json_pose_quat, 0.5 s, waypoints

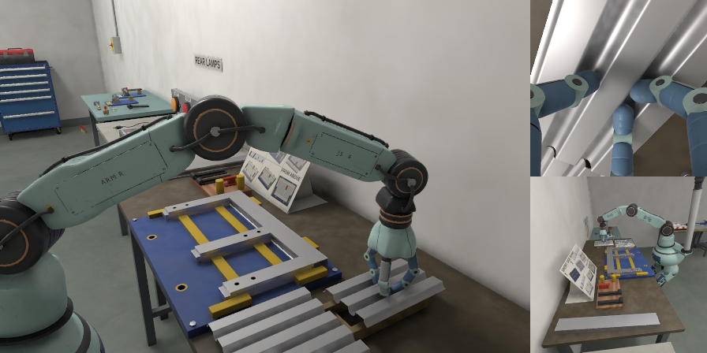R 505 -398 833, 0 1 -100, -24 -97 0, 25, tips 0 -26 146, 13 12 143, -13 12 143. Base. Camera -140 -718 1347, 64 68 -37, 72 -69 -1
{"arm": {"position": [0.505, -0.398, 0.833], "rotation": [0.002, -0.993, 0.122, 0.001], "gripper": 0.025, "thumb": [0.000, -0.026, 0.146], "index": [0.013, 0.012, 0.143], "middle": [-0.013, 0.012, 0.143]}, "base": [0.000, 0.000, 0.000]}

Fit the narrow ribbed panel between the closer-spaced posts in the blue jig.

{"arm": {"position": [0.464, -0.311, 0.874], "rotation": [0.018, -0.993, 0.118, 0.007], "gripper": 0.010, "thumb": [0.000, -0.011, 0.141], "index": [0.007, 0.003, 0.139], "middle": [-0.007, 0.002, 0.139]}}
